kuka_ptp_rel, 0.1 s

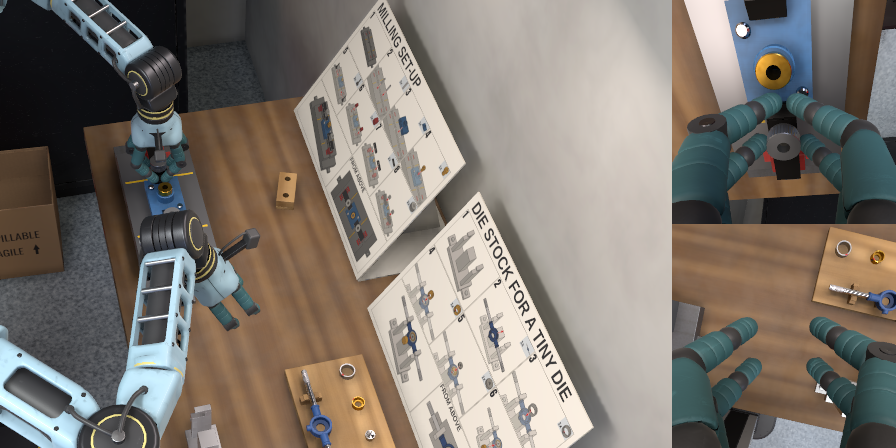R joints 82 54 -80 127 -114 83 -30, 463 -139 1036, 42 10 -90, 24 -97 0, 38, tips 19 -27 131, 19 27 131, -19 27 131, -19 -27 131. L joints 95 61 -107 118 -94 77 -130, 416 230 943, 0 -1 -100, -99 11 0, 3, tips 19 9 131, 19 -9 132, -19 -20 131, -19 20 131. Torso joints 740. Base. Camera 224 -1083 2387, 24 60 -76, 96 -28 8

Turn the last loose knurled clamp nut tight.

R: GRIP(38.1)
L: PTP_REL {A1 0.03, A2 0.39, A3 -0.09, A4 0.36, A5 -0.07, A6 0.01, A7 -6.49}
L: GRIP(2.8)
